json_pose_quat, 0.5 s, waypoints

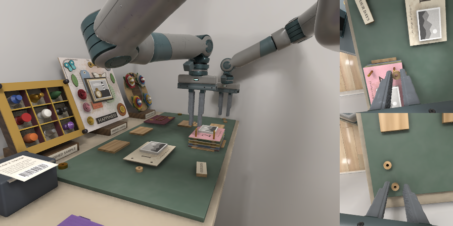R 623 -513 49, 0 0 -100, 99 17 0, 32. L 484 -85 102, 0 0 -100, 91 42 0, 19. Base. Camera 37 490 295, 69 -69 -22, -70 -71 3
{"right": {"position": [0.623, -0.513, 0.049], "rotation": [0.000, -0.643, -0.766, -0.003], "gripper": 0.032}, "left": {"position": [0.484, -0.085, 0.102], "rotation": [0.001, -0.539, -0.843, -0.001], "gripper": 0.019}, "base": [0.000, 0.000, 0.000]}

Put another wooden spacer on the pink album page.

{"right": {"position": [0.623, -0.513, 0.048]}, "left": {"position": [0.477, -0.084, 0.099], "rotation": [0.000, -0.539, -0.842, -0.002], "gripper": 0.013}}
